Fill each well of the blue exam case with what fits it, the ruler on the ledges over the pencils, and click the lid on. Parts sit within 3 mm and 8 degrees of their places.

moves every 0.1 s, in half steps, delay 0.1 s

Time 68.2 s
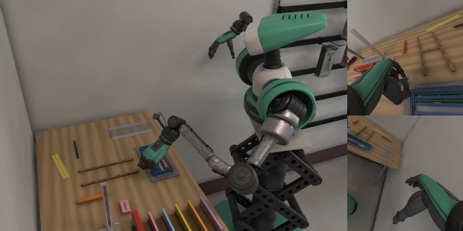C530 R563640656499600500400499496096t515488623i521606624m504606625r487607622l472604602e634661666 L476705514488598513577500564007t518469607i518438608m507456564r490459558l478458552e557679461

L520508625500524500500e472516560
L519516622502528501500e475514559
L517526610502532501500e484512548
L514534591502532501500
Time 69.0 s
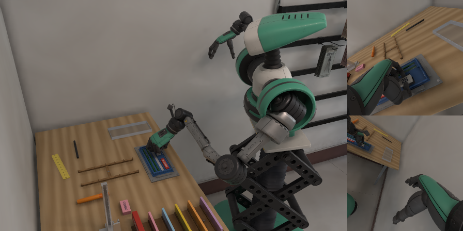C530 R563640656499600500400499496096t515488623i521606624m504606625r487607622l472604602e634661666 L481715548492598516592501540007t518469607i518438608m507456564r490459558l478458552e552684478

hold
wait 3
Lt500498499i501506497r500499499
L500500500
L500504500
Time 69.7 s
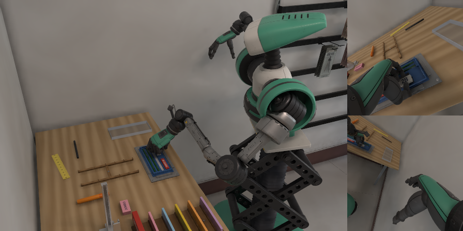C530 R563640656499600500400499496096t515488623i521606624m504606625r487607622l472604602e634661666 L481716548492598516592501540007t518469607i518439608m507456564r490458557l478458552e552684477

L500510500
L500512500
L500510500
L500498500
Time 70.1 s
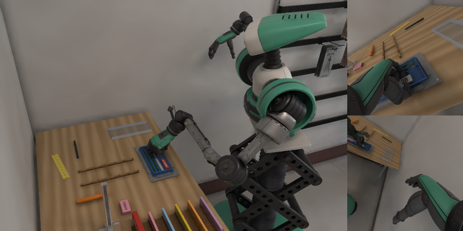C530 R563640656499600500400499496096t515488623i521606624m504606625r487607622l472604602e634661666 L481717548492598516592501540008t518470607i518439608m507456564r490458557l478458552e552684478

hold
hold
hold
hold
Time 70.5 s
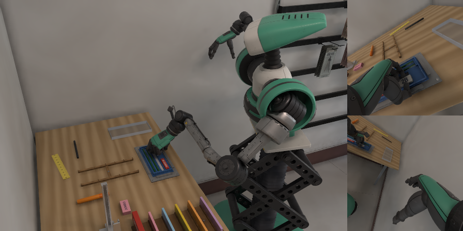C530 R563640656499600500400499496096t515488623i521606624m504606625r487607622l472604602e634661666 L481717548492598516592501540008t518470607i518439608m507456564r490458557l478458552e552684478

hold
Lt500498499i501504498
Lt500499500i500501500
Lt500501500i500499500
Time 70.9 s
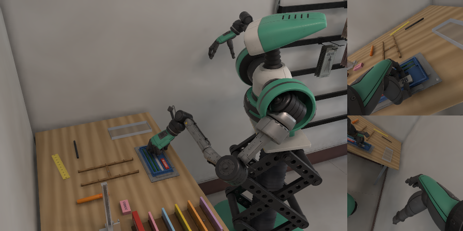C530 R563640656499600500400499496096t515488623i521606624m504606625r487607622l472604602e634661666 L481717548492598516592501540008t518470607i518439608m507456564r490458557l478458552e552684478

Lt500502500i500498500
Lt500503500i500498500
Lt500503500i500496500m500500501r500500501l500500501
Lt499501500i499497500m500501505r500501504
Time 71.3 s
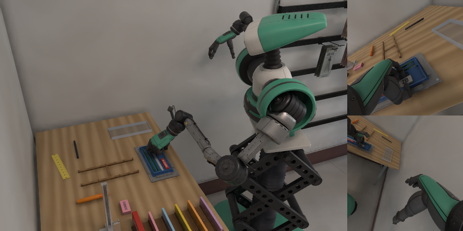C530 R563640656499600500400499496096t515488623i521606624m504606625r487607622l472604602e634661666 L481717548492598516592501540012t518473607i518436608m507456564r490458557l478458552e552684478

Lt499500499i499498499m500501507l501503503
Lm500501507l500501503
Lm500500505r500500502l500501502
Lr500500502l500500502
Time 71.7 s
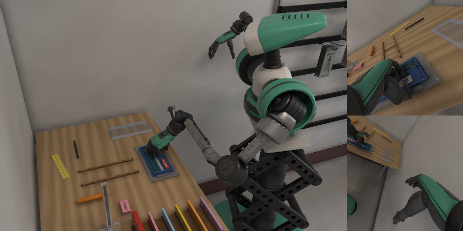C530 R563640656499600500400499496096t515488623i521606624m504606625r487607622l472604602e634661666 L481717548492598516592501540012t517473606i517434608m507457572r490459561l478460555e552684478

hold
Lr500500502l500500502
R500498500 L500498500m499500501r500500502
R502490501e491498504 L500488500l500500502e511502509
R503478499e483492509 L500474500r500500502e522498518
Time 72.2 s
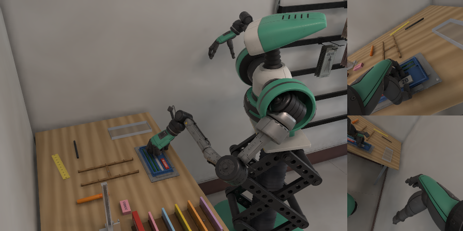C530 R563640656499600500400499496096t515488623i521606624m504606625r487607622l472604602e633661666 L481717548492598516592501540013t517473606i517434608m506457574r490459564l478460557e553684478

R503464499e481480510 L502462501r500501501l501500501e529486522
R503456499e481468512 L502454501r500501501l501500501e528474523
R502446501499500502500e478460515 L500444500e526468522
R500444500e479456516 L500444500l500501501e523466520
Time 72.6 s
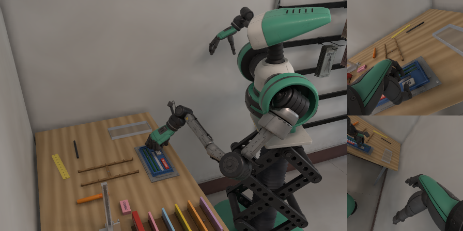C530 R563632656499600500400499496096t515488623i521606624m504606625r487607622l472604602e629655669 L481708548492598516592501540013t517473606i517434608m506457574r490460566l479460559e558680483

R498450499e484458512 L500452500500500500500e520464517
R498456499e489460507 L500458500e520462514
R498458499e493460505 L500458500e518462513
R501456498e493460505 L500458500e517462515
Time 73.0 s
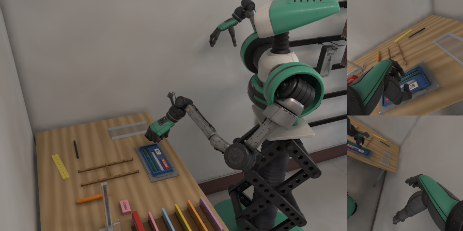C530 R563620656499600499400499497096t515488623i521606624m504606625r487607622l472604602e626646671 L481696548492598516592500539013t517473606i517434608m506457574r490460566l478461560e562672487

R501456498e491460504 L500458500e515462513
R500456500e491460504 L500458500e515462513
R497458501e495460504 L500458500e515462513
R498460499e499458502 L500460500e515462513
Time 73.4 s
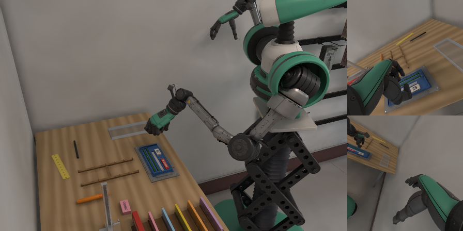C530 R563612656499600499400499497096t515488623i521606624m504606625r487607622l472604602e624637672 L481689548492598516592501540013t517473606i517434608m506457574r490460566l478461560e564664490

R498458499e500458500 L500460500e515462513
R500456500e499456502 L500458500e515462513
R500458500e502456501 L502460501e516464516
R500462500501500498500e503460499 L500462500e517466519
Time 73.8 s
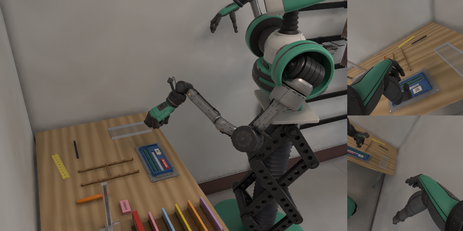C530 R563604656499600499400499497096t515488623i521606624m504606625r487607622l472604602e624628672 L481680548493598516592500539013t517473606i517434608m506457574r490460566l478461560e567656493

R498468499e506464494 L500470500e521466519
R498478499e507474492 L500478500e520474521
R500490500 Le517492519
hold
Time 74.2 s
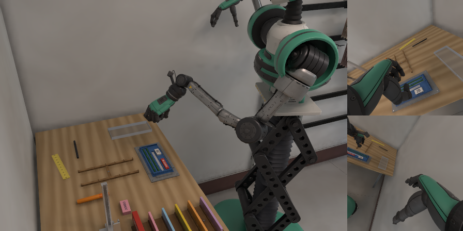C530 R563598656500600500400500497096t515488623i521606624m504606625r487607622l472604602e625623671 L481674548493598516592500540013t517473606i517434608m506457574r490460566l478461560e571651497

hold
hold
hold
L500500479500496500500e499498478
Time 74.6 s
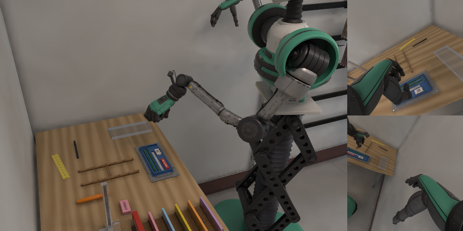C530 R563598656500600500400500497096t515488623i521606624m504606625r487607622l472604602e625623672 L481675548493598516592500540013t517473606i517434608m506457574r490460566l478461560e571652497

L501504454500492500500e498494452
L503508423500486500500e504494433
L503510400500482500500e519498432
L504512382501480498500e531502435
